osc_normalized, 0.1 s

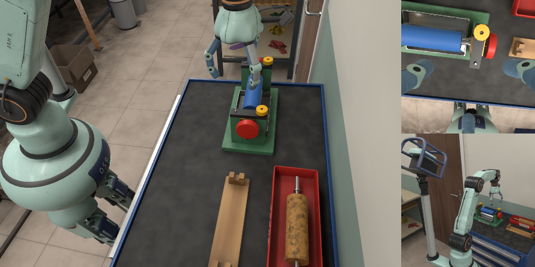R 552 1 1198, 1 0 -100, -53 -85 -1, 89, tips 0 -53 147, 45 26 147, -46 27 147. Base. Camera 542 -523 1572, -13 67 -74, 99 6 -12

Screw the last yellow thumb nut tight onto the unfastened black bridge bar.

[-0.082, 0.040, 0.023, 0.006, 0.008, 0.323, -0.27, 0.000, 0.000, 0.000, 0.000, 0.000, 0.000, 0.000, 0.000, 0.000, 0.000, 0.000, 0.000]
